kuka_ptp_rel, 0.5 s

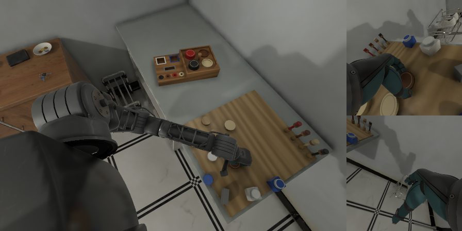R joints -54 54 47 131 58 -57 14, 367 -465 928, 0 0 -100, 100 0 0, 96, tips 15 -12 123, 21 106 124, 4 106 125, -13 107 122. L joints 9 21 -36 109 10 -68 22, 478 81 787, 0 0 -100, -94 34 0, 55, tips 15 -11 125, 23 -81 125, 6 -81 125, -10 -40 66. Torso joints 359. Base. Head 72 64. Camera 179 59 1502, 14 42 -90, 95 -31 0

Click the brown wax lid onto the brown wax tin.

L: PTP_REL {A1 0.25, A2 0.12, A3 0.20, A4 1.02, A5 0.31, A6 -1.16, A7 0.01}
L: GRIP(36.9)
L: SET_thumb({thumb_x 1.1, thumb_y -21.7, thumb_z -4.0})
L: SET_index({index_x -0.8, index_y 9.7, index_z -1.9})
L: SET_middle({middle_x 0.0, middle_y 9.4, middle_z -2.5})
L: SET_ring({ring_x 0.0, ring_y 0.0, ring_z -4.1})
